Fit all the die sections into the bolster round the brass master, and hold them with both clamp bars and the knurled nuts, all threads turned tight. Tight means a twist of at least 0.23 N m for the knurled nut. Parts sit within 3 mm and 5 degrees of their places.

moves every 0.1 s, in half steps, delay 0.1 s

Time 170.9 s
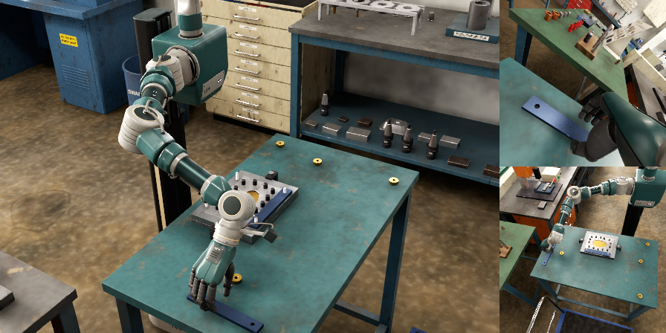C533 R476744487500600499445499416040t514519624i521574625m504574626r488575621l473577610e426671560

hold
hold
R501510503e504520499
R501520503e508522501
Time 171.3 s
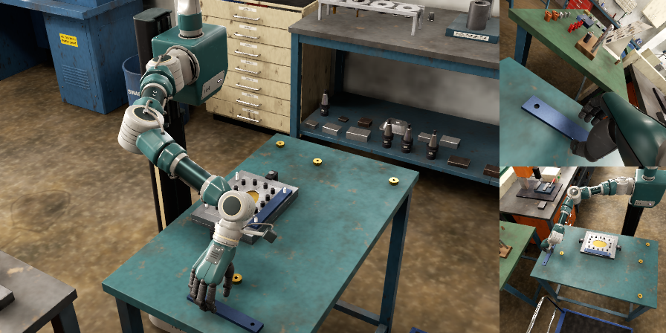C533 R477745487500600499446499416040t514519624i521574625m504574626r488575621l473577610e426672560

R499524502e509518499
R499516502e509506499
R499512504
R499506504
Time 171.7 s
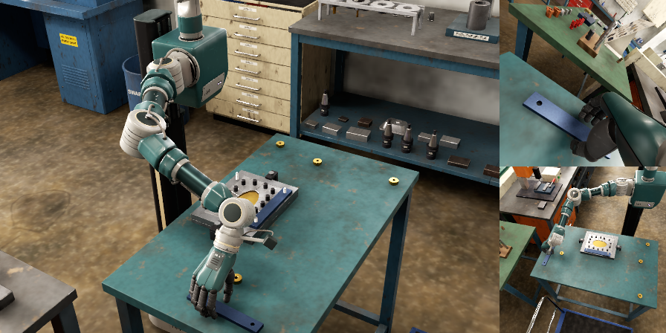C533 R477749487500600499446499416040t514519624i521574625m504574626r488575621l473577610e427674560

R499502504
Rt501501500
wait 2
Rt500506500i500495500m500495500r500496500l500497500
hold
Ri500495500m500495500r500496500l500497500
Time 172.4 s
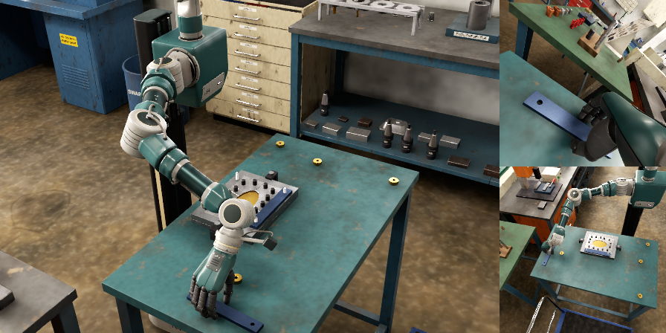C533 R477750487500600499446499416034t515522625i521570626m504571626r488572621l473575610e428675560

Rt500505500i500494500m500495500r500496500l500496500
R499502502500500500500t500505500i500495500m500495500r500496500
Rt500506500i500494500m500494500r500496500l500496500
Rt501507498i500496499m500498499r500494500l500493500
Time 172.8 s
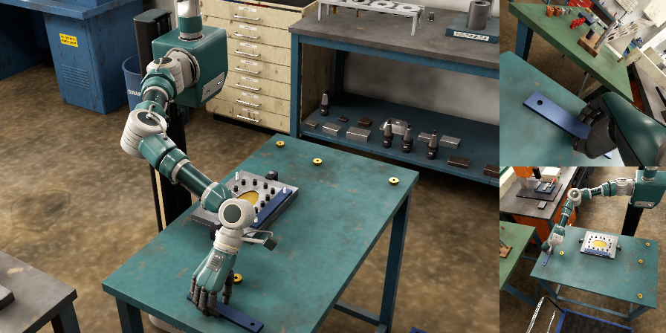C533 R477749487500600499446499416028t514524625i521567626m504567626r488567621l473571610e428675560

Rt502520494i500490497m500496498r500494500l500492500
Rt504532488i500484494m500493496r500497499
Rt504535487i500483494m500491497r500495499
Rt504534487i499482494m500491497r500495498
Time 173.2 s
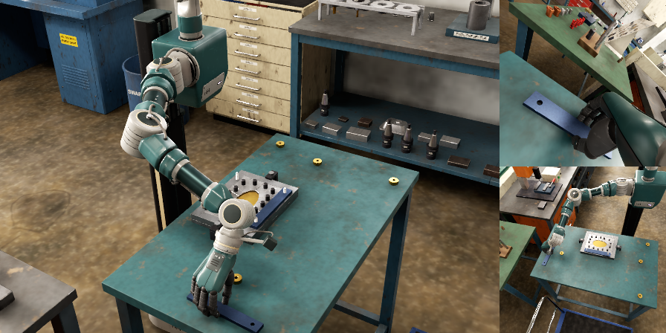C533 R477750487500600499446499416024t515526624i521565625m504566625r488565622l473563610e428675560

R499500504l500499500
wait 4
R499488504
R499474504
R499452504
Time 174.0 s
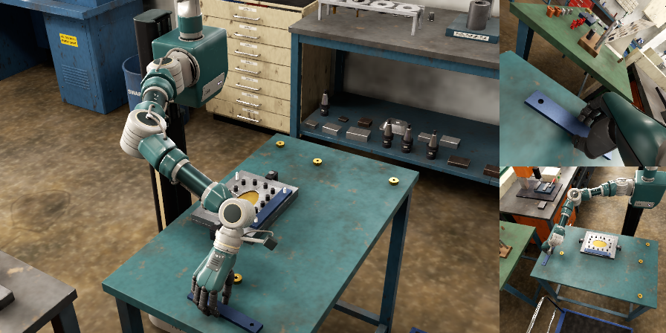C533 R477749487500600499446499416024t516527624i520566626m504566625r487565621l473562609e427675560

R499432508
R500416523501506498500t501533487i500480493m501490496r501497499
R500416542500516500500
R498440576500528500500
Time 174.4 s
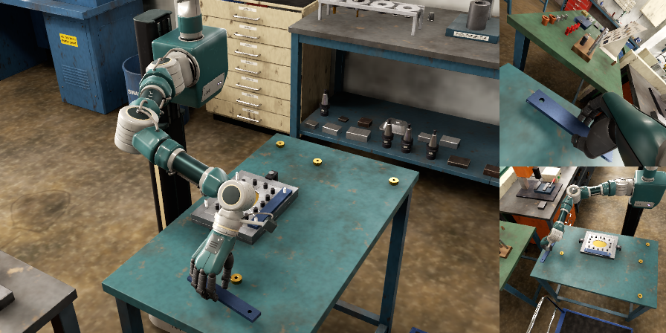C533 R476734491500600499442499419024t516527624i521566626m505566625r488564621l473562610e422670561

R498470606500540500500
R497490622500546500500
R498496625499548502500e497494501
R498498625500548500500
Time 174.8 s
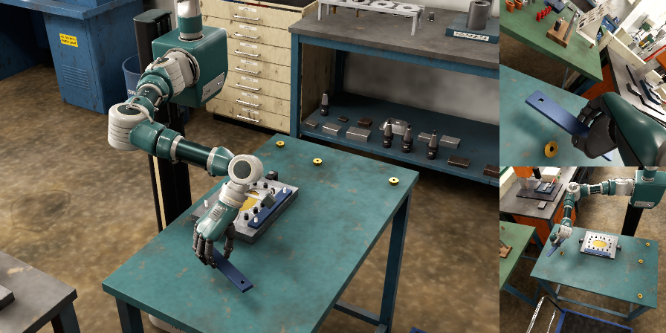C533 R476730510501600498423499436024t516527624i521566626m505566625r488564621l473562610e419670561

R498496625502548501500
R495496626502548501500t500532487r500497499
R497496626502548501500e509496499
R497498626502548501500e513480500
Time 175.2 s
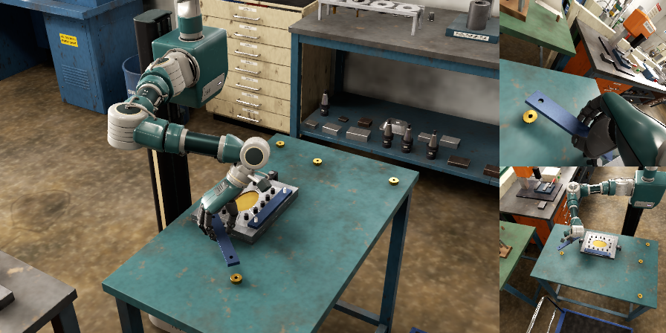C533 R475730538501600498405500469024t516527624i521566626m505566625r488565621l473562609e419669561

R498496625502548501500e513478500
R498496625500548500500e513488500
R496496624500548500500e511496500
R495498626502548501500e511500500
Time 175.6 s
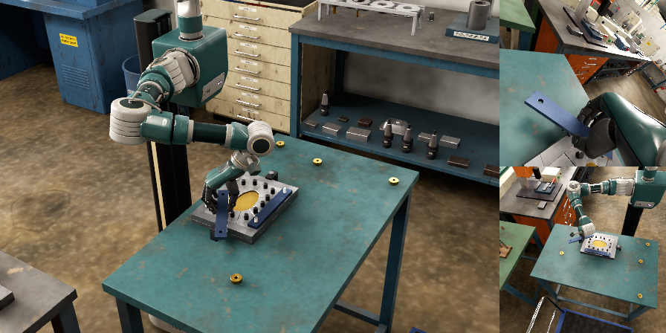C533 R474730560500600497400500498024t515527624i521566626m505566625r488565621l473562609e420666561

R496498624502548501500e511500500
R497498622502548501500e511502500
R496496618500546500500e506500500
R496496605500540500500e504498499
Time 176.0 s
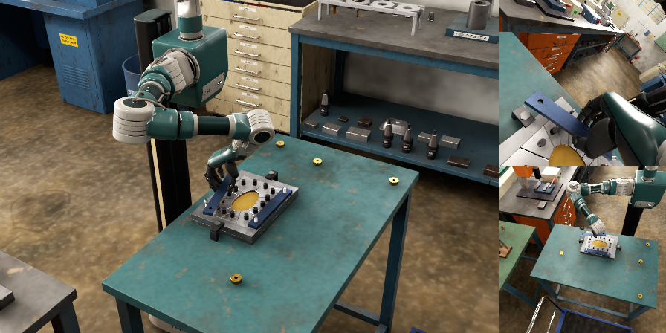C533 R473730584500600497405501531024t515527624i521566626m505566625r488565621l473562610e422666561

R497500586502534501500
R498510559502524501500
R500518536502514501500
R500514519
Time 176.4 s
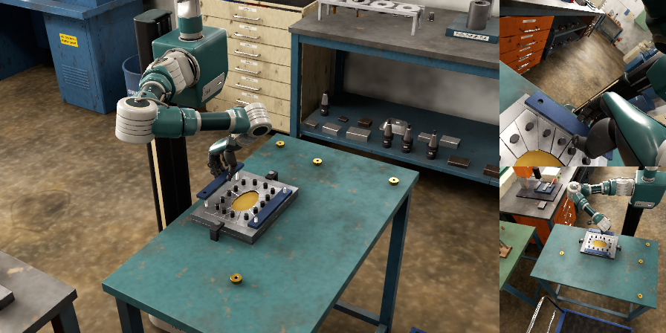C533 R472733599499600497414501550024t515527624i521566626m505566625r488565621l473562610e425666561

hold
hold
hold
R499504504499498502500
R501510504497494503500t500532487
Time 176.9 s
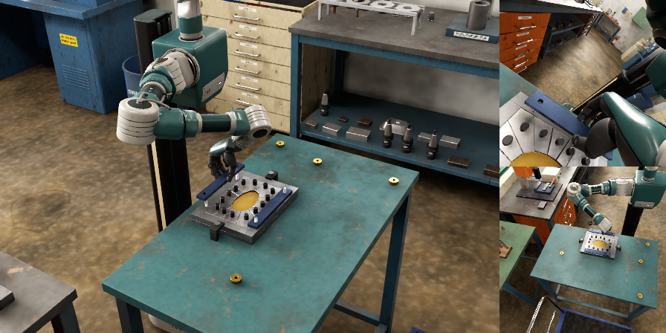C533 R472734600499600498414501551024t515527624i521566626m505566625r488565621l473562610e425666561

R501512503
R501506503
R499504504
R499504504
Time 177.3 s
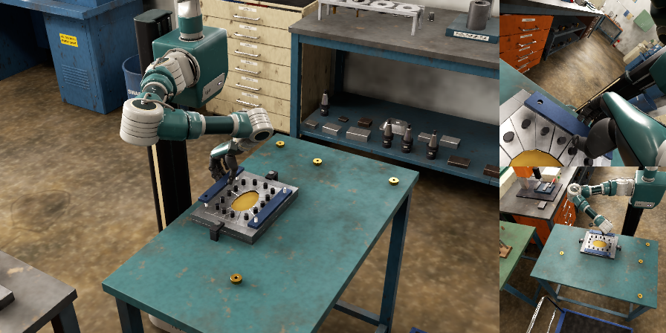C533 R473736600498600496413500548024t515527624i521566626m505566625r488565621l473562610e427667561

R499504504
R499504502
hold
hold
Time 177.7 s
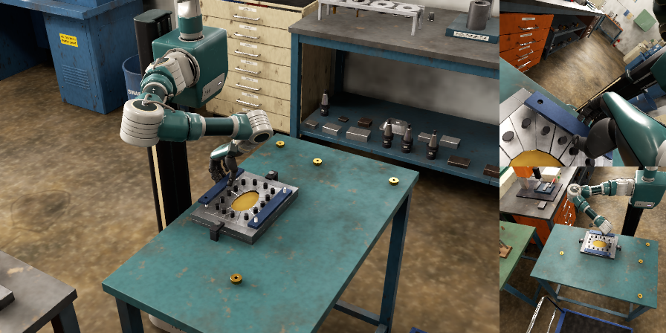C533 R473738600498600496413500548024t515527624i521566626m505566625r488565621l473562610e427667561

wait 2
R499500502
R499504502498502499500
R499508502
R499510504
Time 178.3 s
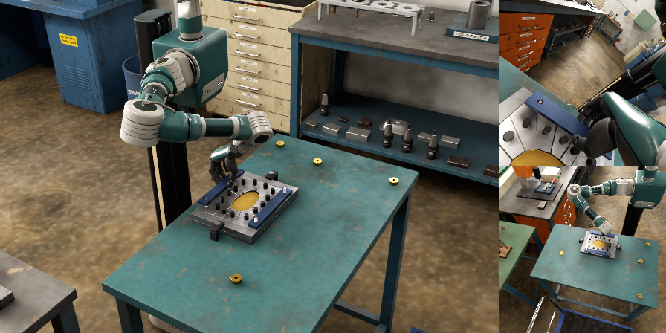C533 R473739600498600496413500549024t515527624i521566626m505566625r488565621l473562610e427667561

R499510504
R501508503
R501506503
R499504502
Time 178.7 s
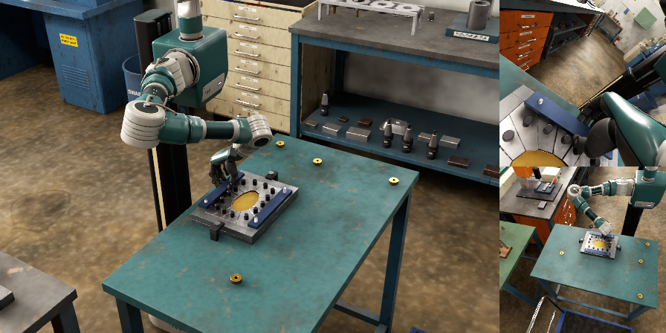C533 R473741600498600496413501549024t515527624i521566626m505566625r488565621l473562610e428668561

R499502504
R499500504
hold
hold
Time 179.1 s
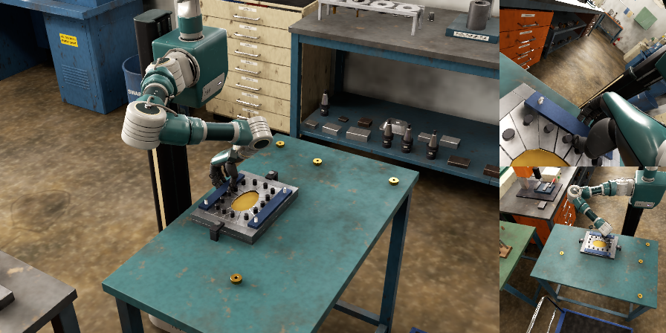C533 R473742600498600496413501549024t515527624i521566626m505566625r488565621l473562609e428669561

hold
R499500502t500517495i499489497m500495498r500498500
R499498502t500501500i500499500m500499500r500499500
R499494502t500499500i500501500m500501500r500501500l500501500
R499490502t500499500i500502500m500502500r500502500l500502500
R499484502t500499500i500502500m500502500r500503500l500503500
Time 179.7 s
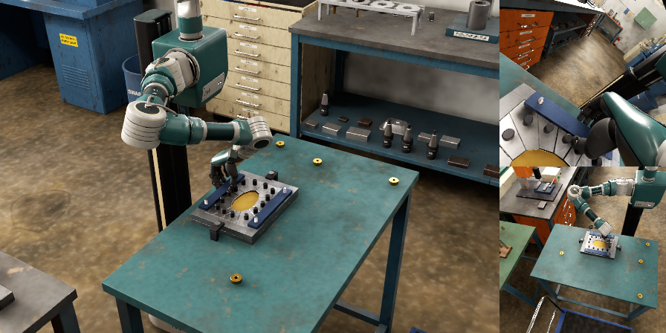C533 R473742600498600496413501549027t515525625i521567626m505567626r488566621l473562610e428669561

R499478504t500498500i500503500m500503500r500503500l500504500
R499472504t500493500i500507500m500507500r500508500l500512500
R499466502t500495500i500505500m500505500r500506500
R499468502l500509500
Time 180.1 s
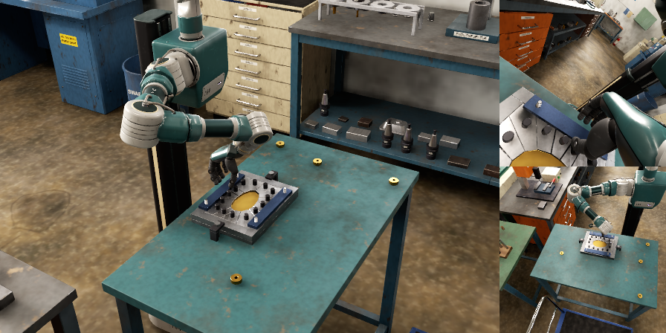C533 R473738600498600496413501549034t515522625i521571626m505571626r488570621l472568610e427668561

R501476503
R499486504
hold
hold
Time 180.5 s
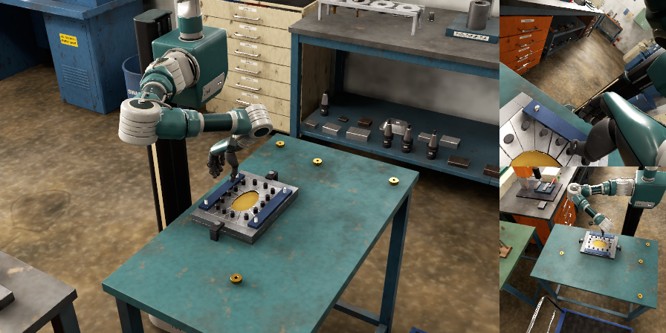C533 R472733600498600496413501549040t515519625i521574626m505574626r488574621l472577610e426666561

hold
Ri499502500m499499499
Rt500493501i498509501m500491495r500495498l500498499
Rt500482501i497520500m501475477r501479487l503484496
Rt500474499i495523499m502474462r502468467l505469482
Rt500476497i496519497m499483461r502474452l506466461
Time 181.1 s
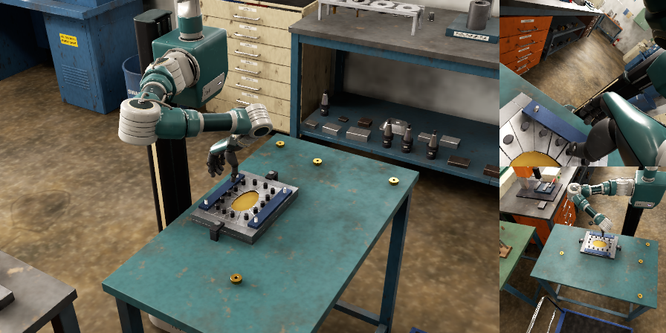C533 R472733600498600496413501549046t515511626i519584627m506561617r488565617l473571608e426666561

Ri498513497r502489461l504481460
Ri499506498m501498490r501498484l501494474
Rm501499494r500500498
Rr500500498l501500498
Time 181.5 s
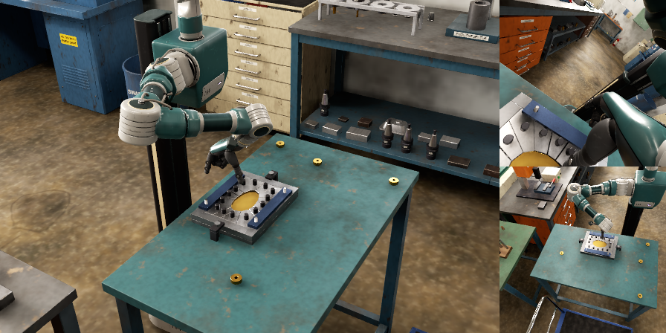C533 R472733600498600496413501549072t515488623i516605624m505544578r490540569l479539565e426666561

Rl501500498
hold
Rl500500498
hold
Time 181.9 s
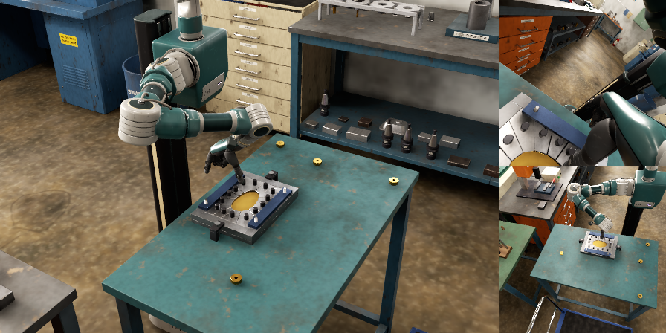C533 R472733600498600496413501549072t515488623i515605624m506543574r490540567l479538561e426666561

hold
Rl500501499
Rt501505501i500496501
R503494492500494500500t500512502i499488502
R503486480502484501500t500517501i499483501e502492501
R504486459502470501500t500514500i500486500e504488501
R507494439502456501500t500511500i500489500
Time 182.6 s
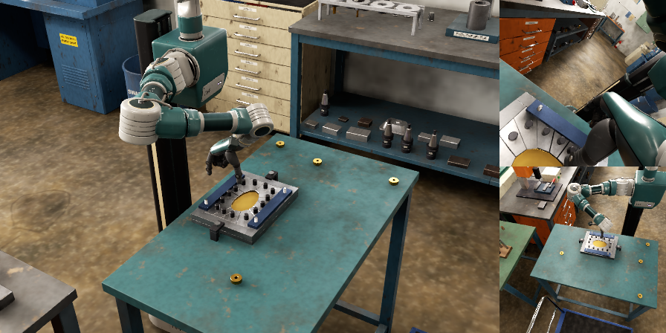C533 R473731597498600497410500543050t515502624i515590625m506543574r490540567l479539560e426665561

R511500417502442501500t500512500i500488500
R512500400502430501500i500488500
R512500390500422500500i500495500
R511500385500418500500t500503500i500497500
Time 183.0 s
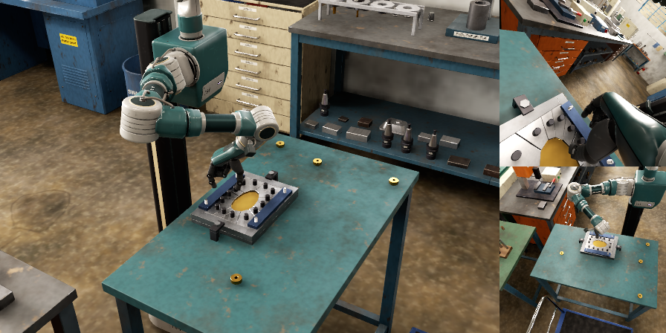C533 R475731581499600498400499508031t515514624i515577625m506543574r490540567l479539560e427665561

R512500383499416502500t500502500e476498502
R512500383499416502500t500503500i500498500e467498503
R512498383498416499500t501503500i501495500r500500499l500500499e454504505
R513500381499416497500t501500500i500499500e447510506
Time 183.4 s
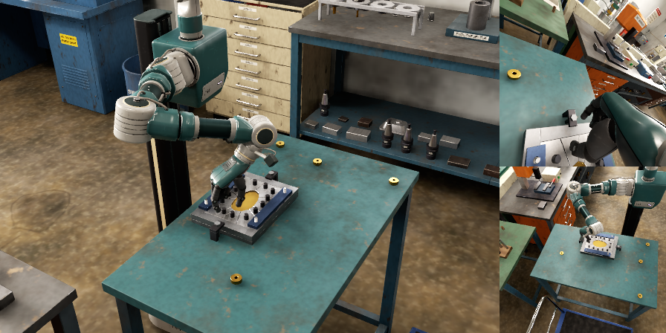C533 R479731557499600499412499452027t515517624i515575625m506543574r490540567l479539560e422665561

R513500381499416497500t500501500
R513500381499416497500
R514504384499418497500
R513514388499422497500
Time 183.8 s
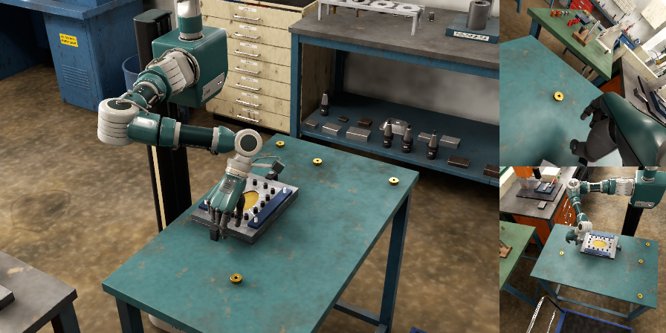C533 R482731533500600500454500411025t515519624i515574625m506543574r490540566l479539559e411668563

R510528408496434499500
R506540430497450497500
R503546461497470497500
R502542482497486497500
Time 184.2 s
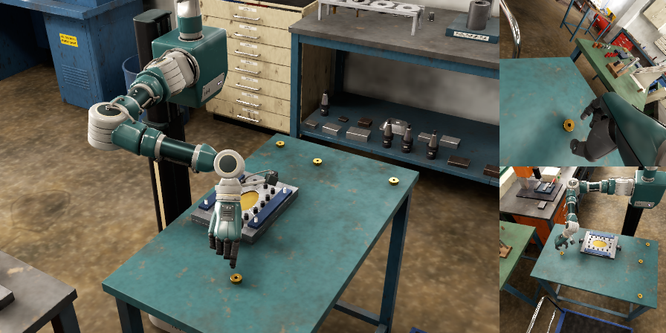C533 R484737514499600500499500400024t515519624i515574625m506543574r490540566l479539559e406671564

R501528498
hold
R499500504
R499498502500500500500
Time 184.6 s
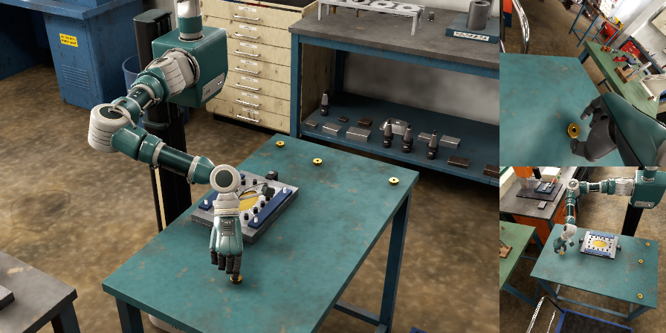C533 R485743511500600499505499400024t515519624i515574625m506543574r490540566l479539559e406672564

hold
hold
R499510502t500501500i500499500e498516499
R499520502t500505500i500495500
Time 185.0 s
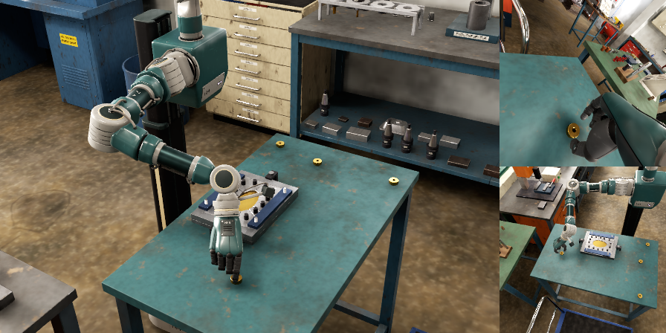C533 R485743511500600499505499400024t515519624i515574625m506543574r490540566l479539559e406672564

R497524503
R499516502t500505500i500495500
R499514504t500504500i500495500
R499508502t500504500i500495500
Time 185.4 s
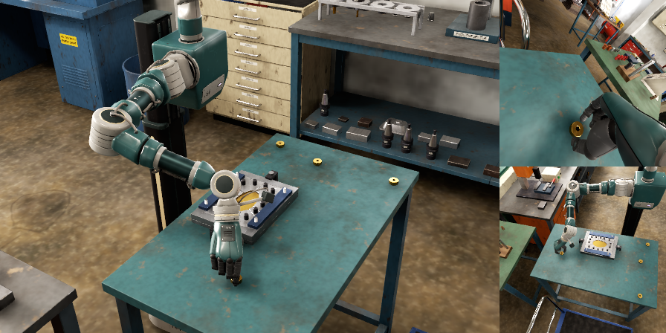C533 R485747511500600500505500400017t515524624i515569625m506543574r490540566l479539559e407674564

R499504502t500504500i500495500
Rt500499500i500497500
Rt500504499i500496499
Rt500509498i501492498m500500497r500500498l500500498
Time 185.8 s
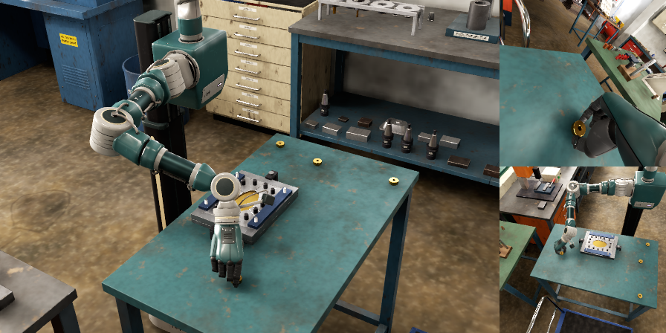C533 R485749511500600500505499400014t515526625i515565626m506543574r490540566l479539559e407674563

Rr500500497l501500497
R499498504t500510498i501491498m500500497r500500497
Rt501510498m500500497r500500497l501501497
Rm500500497r500500497
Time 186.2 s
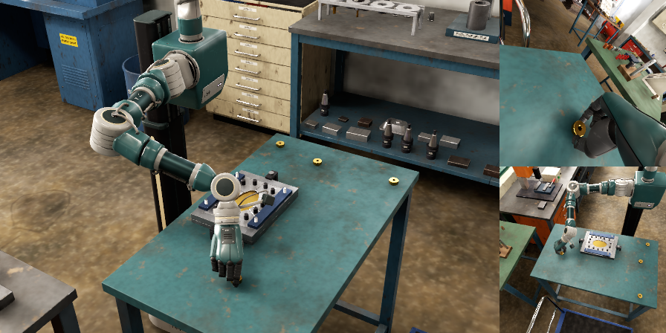C533 R485749511500600500505500400012t515527624i515564626m506543571r490540563l479539557e407674563

Rt502511497i502490497m500500497r500500497l500500498
Rt502514496i502486495m500500497r500500497l500500498
R499496502t502515496m500500497l500500498
R499486502t502516496i502485496m500500497r499501498l500501498
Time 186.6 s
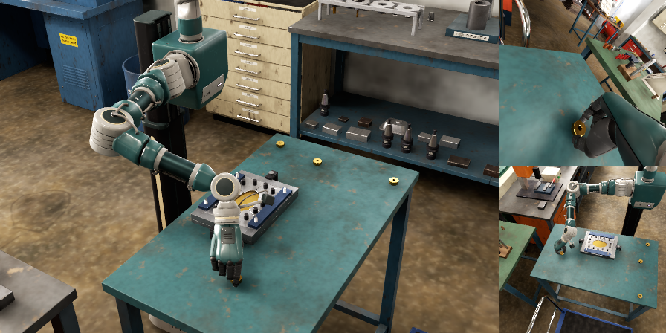C533 R485749511500600500505500400011t515527624i515564625m507544567r491540559l479540553e407674563

R501472504m500500497
R500454506498498499500m500501498l500501499
R503440510498494499500t502515496m500501498r500501499l500501499
R508434531500478500500
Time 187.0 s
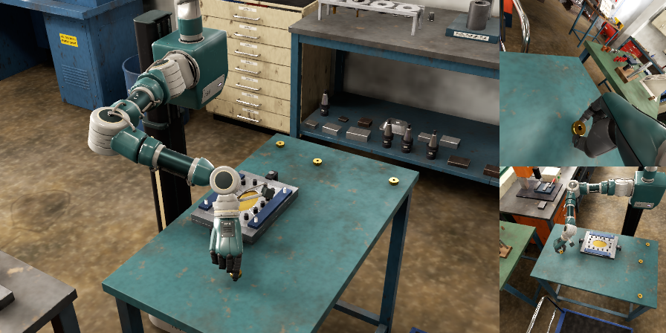C533 R485741511501600499507499400011t515528624i515564626m507545563r490541557l478541552e404674564

R514438556502460501500
R519454583500442500500r500502499
R524474600500428500500
R527490608500422500500
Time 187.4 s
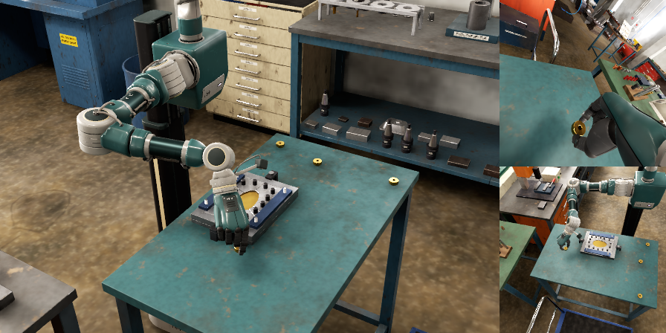C533 R488732524500600499536499407011t515528624i515564626m507545563r490542556l478542551e398675567

R529496608501420498500
R528498606501424498500
R526498601501428498500
R521500588502436501500
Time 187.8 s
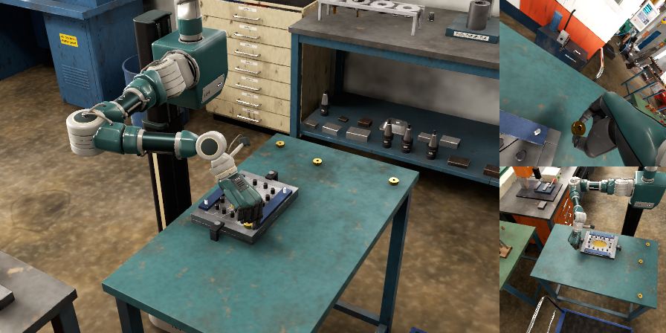C533 R494731547501600499583499444011t515528624i515564626m507545563r490543556l478542551e390679570

R519500573502448501500
R514510550502464501500
R508518531501478498500
R503514516501490498500
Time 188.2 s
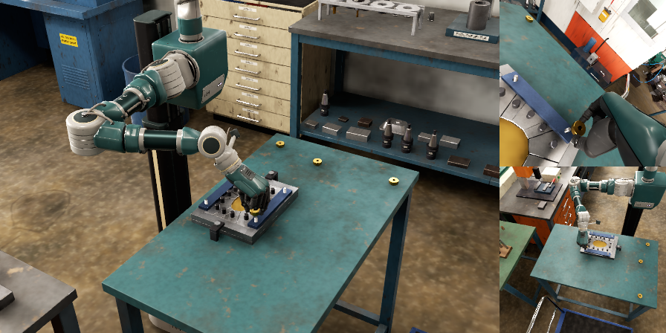C533 R497732558500600499595500468011t515528624i515564626m507545563r490543556l478542551e390678570

hold
hold
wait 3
R497498501
hold
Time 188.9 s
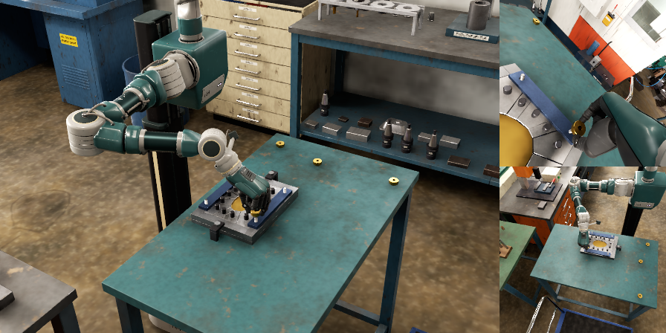C533 R497734559501600499596499471011t515528624i515564626m507545563r490543556l478542551e390678570

R499498502
hold
hold
R501504503
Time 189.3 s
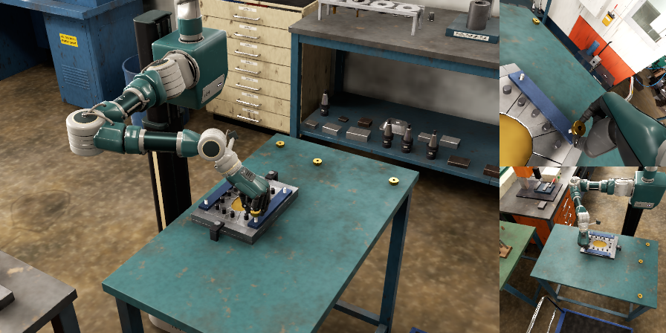C533 R497734559501600499596499471011t515528624i515564626m507545563r490543556l478542551e390678570

R501508504
R501508504
R499504504
R499504502
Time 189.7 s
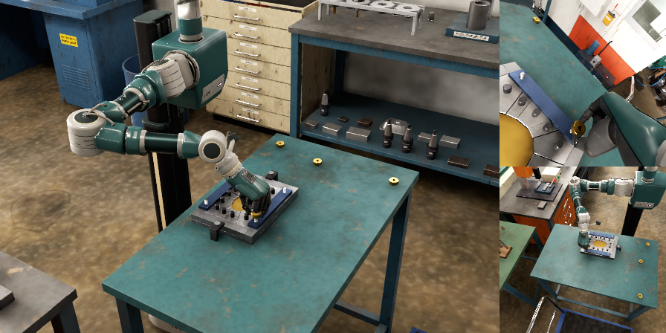C533 R497735559501600499596499471011t515528624i515564626m507545563r490543556l478542551e390678570

R499504502
R501506503
R499508504
R499508504
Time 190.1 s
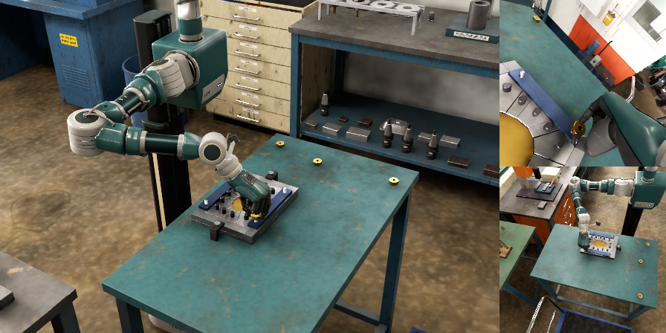C533 R497736559501600499596499471011t515528624i515564626m507545563r490543556l478542551e390678570

R499508502
hold
hold
hold
R499502504500518500500t501517495i503483494
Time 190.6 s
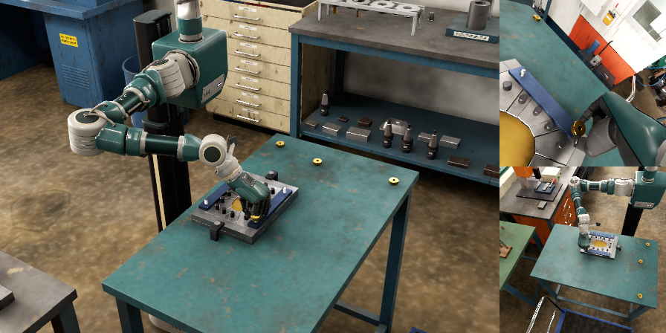C533 R497738559501600499596499471011t515528624i515564626m507545563r490543556l478542551e391678570

R499500504500538500500t501518495i503482494
R499502504501560503500
R499502504501576503500
R497500503499590502500
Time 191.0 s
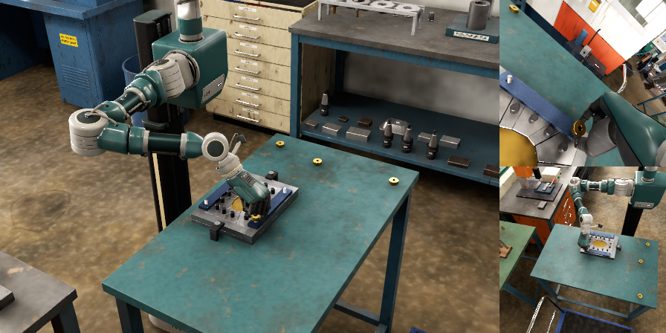C533 R497738559501600500586499449011t514528624i515563626m507545563r490543556l478542551e392678569

R497500503497606501500
R499502504499618502500e608474466
R499502504499622502500
R499500504499622502500e628470480
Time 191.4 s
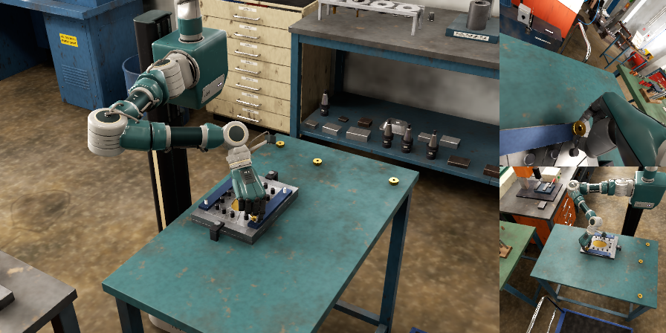C533 R497738559501600500532500405011t513528624i515563626m507545563r490543556l478542551e408674563

R499502504499624502500t505518495
R499500504499624502500
R500502506501624503500e592486503
R501502504501622503500e582476508
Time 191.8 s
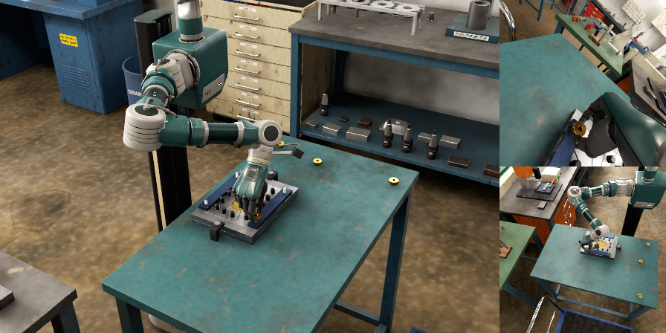C533 R497738559502600499448500414011t513528624i515563626m507545563r490543556l478542551e431671561

R501500504501624503500e564472510
R501500504502624501500
R503500503501624498500
R501502503501624498500e503514499
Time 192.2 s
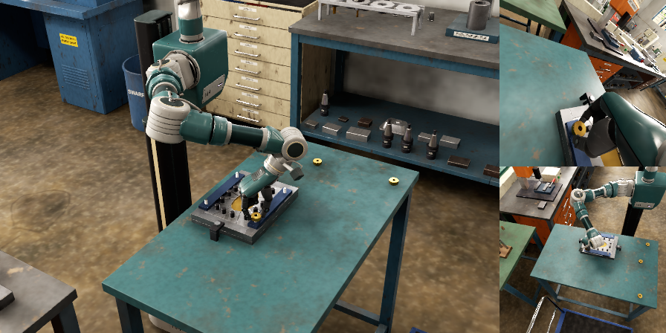C533 R496738559500600498400500495011t514528624i515563626m507545563r490543556l478542551e444668562

R501500503501624498500
R502500501503624499500
R502502501503624499500
R502500501501624498500
